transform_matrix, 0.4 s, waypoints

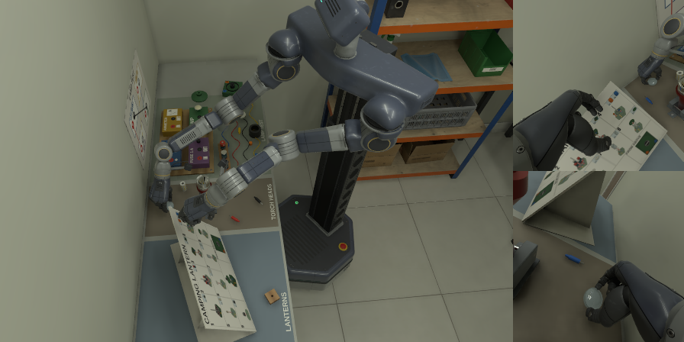R 621 -280 26, 2 1 -100, 76 65 2, 25, tips 15 14 124, 16 65 125, 7 43 65, -10 40 58, -21 41 53. L 616 -6 298, 0 0 -100, -79 61 0, 50, tips 15 -14 124, 24 -79 125, 6 -80 126, -10 -40 66, -21 -39 59. Base. Camera 871 578 1379, -38 -45 -81, -77 64 0
right matrix: -0.652 0.758 0.018 0.621 0.758 0.652 0.014 -0.280 -0.001 0.023 -1.000 0.026; gripper: 0.025; thumb: 0.015 0.014 0.124; index: 0.016 0.065 0.125; middle: 0.007 0.043 0.065; ring: -0.010 0.040 0.058; little: -0.021 0.041 0.053
left matrix: -0.614 -0.789 -0.002 0.616 -0.789 0.614 0.001 -0.006 0.000 0.002 -1.000 0.298; gripper: 0.050; thumb: 0.015 -0.014 0.124; index: 0.024 -0.079 0.125; middle: 0.006 -0.080 0.126; ring: -0.010 -0.040 0.066; little: -0.021 -0.039 0.059
base: 0.000 0.000 0.000

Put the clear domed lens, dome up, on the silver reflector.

right matrix: -0.653 0.757 0.020 0.614 0.757 0.653 0.018 -0.273 0.000 0.027 -1.000 0.086; gripper: 0.011; thumb: 0.015 0.027 0.123; index: 0.017 0.053 0.122; middle: 0.007 0.044 0.063; little: -0.021 0.042 0.050
left matrix: -0.615 -0.789 0.008 0.614 -0.789 0.615 -0.005 -0.006 -0.001 -0.009 -1.000 0.298; middle: 0.006 -0.080 0.125; little: -0.021 -0.040 0.059
